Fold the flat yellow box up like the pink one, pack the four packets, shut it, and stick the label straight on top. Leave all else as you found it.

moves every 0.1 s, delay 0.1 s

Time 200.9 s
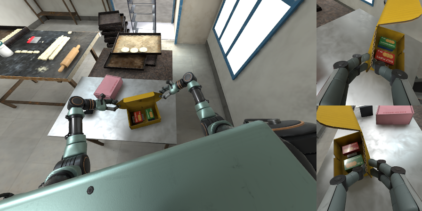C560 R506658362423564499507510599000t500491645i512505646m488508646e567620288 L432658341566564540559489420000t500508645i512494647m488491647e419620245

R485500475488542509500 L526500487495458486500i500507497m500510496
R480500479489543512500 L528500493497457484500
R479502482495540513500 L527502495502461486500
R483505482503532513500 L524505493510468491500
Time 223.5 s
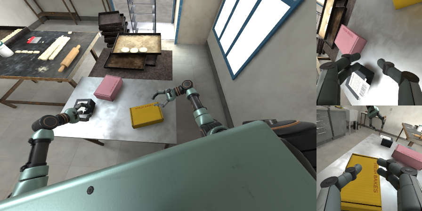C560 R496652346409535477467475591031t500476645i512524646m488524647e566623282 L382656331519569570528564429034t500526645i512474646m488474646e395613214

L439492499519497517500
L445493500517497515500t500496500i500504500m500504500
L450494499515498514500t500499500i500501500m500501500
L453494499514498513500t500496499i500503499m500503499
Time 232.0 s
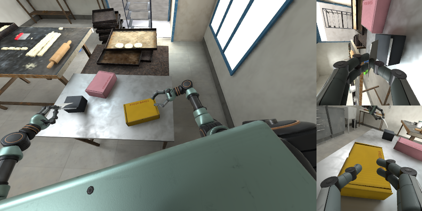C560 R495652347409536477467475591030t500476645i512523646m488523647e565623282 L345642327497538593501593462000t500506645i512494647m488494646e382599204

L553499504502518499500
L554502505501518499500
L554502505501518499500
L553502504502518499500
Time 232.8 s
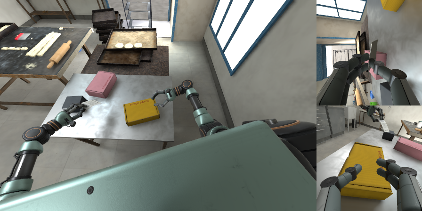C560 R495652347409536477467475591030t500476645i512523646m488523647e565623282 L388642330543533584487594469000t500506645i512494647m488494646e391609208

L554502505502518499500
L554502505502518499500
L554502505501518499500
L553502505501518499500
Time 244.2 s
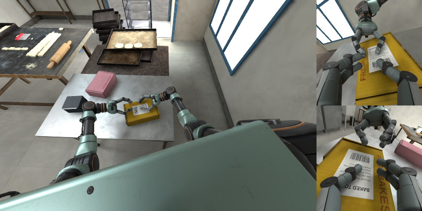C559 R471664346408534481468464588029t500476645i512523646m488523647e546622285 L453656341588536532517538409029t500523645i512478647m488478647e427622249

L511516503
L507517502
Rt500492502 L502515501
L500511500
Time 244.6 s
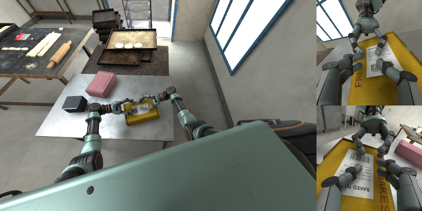C559 R470664346408534481468464588029t500477645i512523646m488523647e546622285 L458662343588535533519537409029t500523645i512478647m488478647e430622251

L499505500
L499505500
Lt500502501
hold
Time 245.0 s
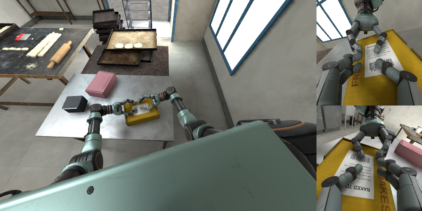C559 R470664347408534481468464588028t500477645i512523646m488523647e546622286 L458664343588534533519537409027t500522645i512478647m488478647e429622252

R502508498 Lt500503501
R502507492
R503507485t500491502
R506506482t500489502 Lt500503501
R509505483t500488502 Lt500503501
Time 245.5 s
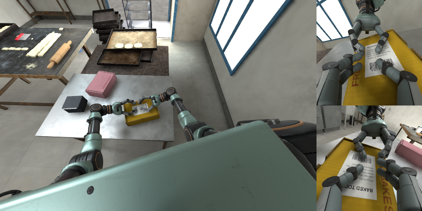C559 R471664344408534481469463588026t500480645i512523646m488523647e547623282 L458664343588534532519536409028t500523645i512478647m488478647e430622252

R513505491t500487502
R517505498
R520505503t500488502 Lt500504502
R520505505
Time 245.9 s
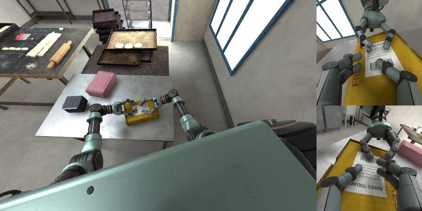C559 R474664341408534481469463588029t500477645i512523646m488523647e550625278 L458664343588534532520536409028t500523645i512478647m488478647e430622252

R515506510
R508506514t500492502
R503507518
R500508520t500497501 Lt500505501
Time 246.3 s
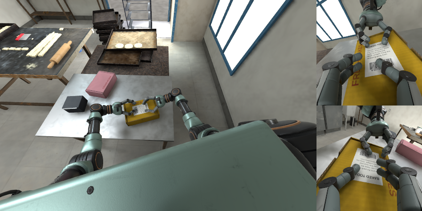C559 R479664344408533481469464588035t500470646i512523646m488523647e552624282 L458664344588534533520537409027t500522646i512478647m488478647e430622253

R499509521t500501500 Lt500506501
R497509520t500503500
R494509517t500504500 Lt500507501
R490509512t500504500
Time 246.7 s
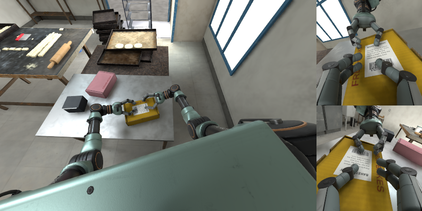C559 R477663351408534480468465588036t500469646i512523646m488523647e550620291 L458664344588534533520537409027t500522645i512478647m488478647e429622253

R486508505t500504500
R483508499t500503500 Lt500507502
R481507496
R482506495 L500505498
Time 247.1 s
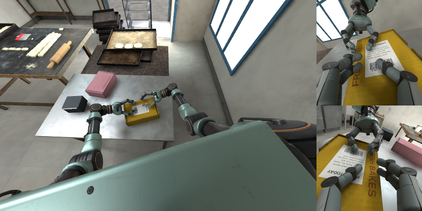C559 R473664354408535480468465588027t500478645i512523646m488523647e546618293 L458664343588534533519537409028t500523645i512478647m488478647e429622252

R488505496t500495502 L502505492
R495505497t500493503 L504505486
Rt500492503 L504504484t500508502
Rt500491503 L502504488t500509502
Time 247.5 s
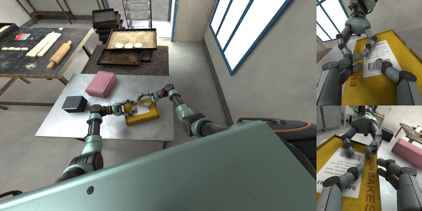C560 R468664352408535481468464588024t500481644i512523646m488523647e544618292 L458664342588534533520537409027t500521645i512478647m488478647e430623249

Rt500490503 L499504499t500510502
Rt500489503 L496504510
Rt500488503 L494504516t500510502
Rt500487503 L493506519
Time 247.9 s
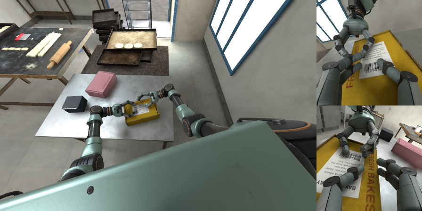C559 R468664353408535481468463587024t500481644i512523646m488523647e543618292 L459664340588534533520537409029t500524645i512478647m488478647e430623249

Rt500486503 L493507520t500502501
Rt500486503 L493508519t500499500
Rt500486503 L495508513t500498500
Rt500485503 Lt500497500
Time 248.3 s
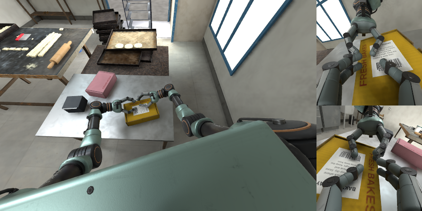C559 R468664353408535481468463587026t500480644i512523646m488523647e543618293 L457663347589533532519535409036t500531647i512478647m488478647e428618259

Lt500496500
Rt500485503 Lt500495500
R500505497t500485503 L498506501t500496500
R501498497t500485503 L498498501t500497500
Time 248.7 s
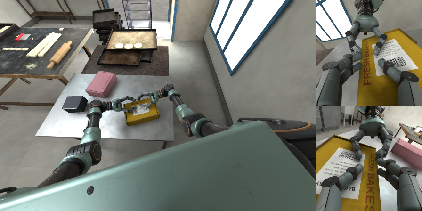C559 R468664353408535481468463587027t500479644i512523646m488523647e543618293 L456664349589534532519535408031t500526646i512478647m488478647e427617260

R502490497t500485503 L497488499t500498500
R509481497 L491477493t500498500
R518474498t500498500 L483470485t500500499
R532474497t500508499 L472470478
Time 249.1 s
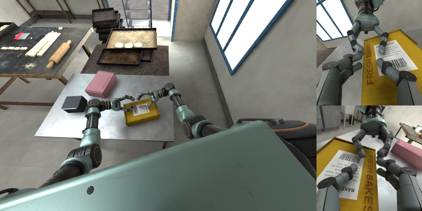C560 R469660351408535481468464588041t500465647i512523646m488523647e545619287 L455659347588535532519536409028t500523646i512478647m488478647e428619254

R541477498t500511498 L466472474t500501500
R545479500 L462474473
R545479501 L462474474
R545479501 L466477476
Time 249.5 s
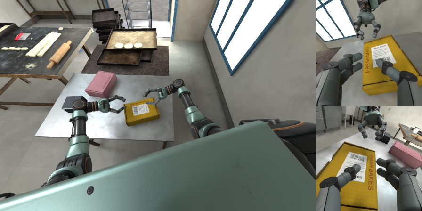C560 R484651352408536482468464587032t500474646i512523646m488523647e556622285 L442648339588535533519537409029t500524646i512478647m488478647e418621245

R545479500 L472480480
R540482499 L485488487
R534485499
R520491500
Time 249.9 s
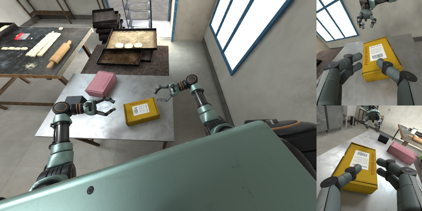C560 R502643352409536481468464588030t500475645i512523646m488523647e572621285 L430640331588535533519537409029t500524646i512478647m488478647e409619237

L500500500
hold
hold
hold
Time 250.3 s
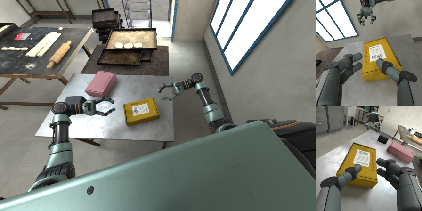C560 R507641352408535481468464588030t500475645i512523646m488523647e576620284 L430640331588535533519537409029t500524646i512478647m488478647e408619237

hold
L501499498
L501499498
hold
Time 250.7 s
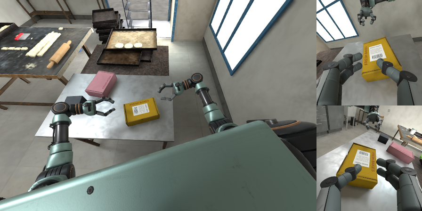C560 R507640352408535481468464588030t500475645i512523646m488523647e576620285 L430640331588535533519537409029t500524646i512478647m488478647e408619237

hold
hold
hold
hold
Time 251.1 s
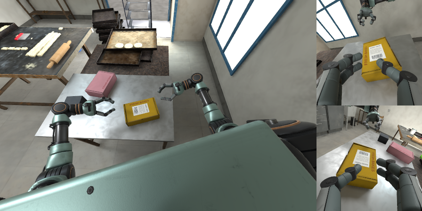C560 R507641352408535481468464588030t500475645i512523646m488523647e576620285 L430640330588535533519537409029t500524646i512478647m488478647e408619237

hold
hold
hold
hold
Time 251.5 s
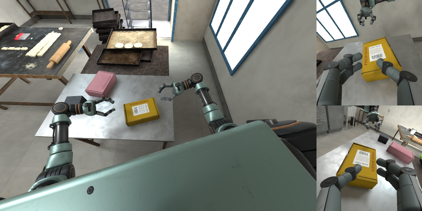C560 R507641352408535481468464588030t500475645i512523646m488523647e576620285 L430640330588535533519537409029t500524646i512478647m488478647e408619237

done
